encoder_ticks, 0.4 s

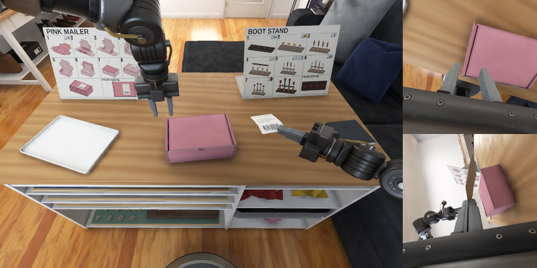R joints 37 72 -69 119 9 9 -29, 508 -249 146, 61 79 -10, -6 -8 -99, 0. L joints 120 9 -126 93 -58 28 -1, 553 119 181, 0 0 -100, 12 -99 0, 36. Torso joints 651. Base. Head 0 50. Camera 126 2 582, 64 0 -77, 0 -100 0
2463,2868,1267,3405,2151,2147,1719,0,3417,2151,613,3104,1387,2370,2039,36,651,0,0,2048,2047,2618

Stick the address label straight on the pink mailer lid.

2489,2716,1268,3456,2099,1951,1671,0,3373,1997,589,2858,1371,2471,1978,36,651,0,0,2048,2047,2618
